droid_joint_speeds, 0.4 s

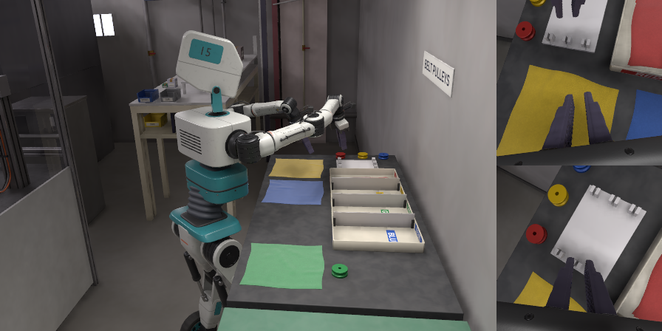R joints 95 7 -88 38 -94 76 55, 712 -100 119, 34 10 -94, -37 -90 -23, 18. L joints 87 9 -76 87 -117 91 50, 554 -34 120, 42 -9 -90, -38 -92 -9, 18. Torso joints 374. Base. Camera -880 -1548 844, 54 76 -36, 81 -59 -5

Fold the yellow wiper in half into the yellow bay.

[0.00, 0.00, 0.00, 0.00, 0.00, 0.00, 0.00, 0.86, 0.00, 0.00, 0.00, 0.00, 0.00, 0.00, 0.00, 0.86, 0.000, 0.000, 0.000, 0.029]
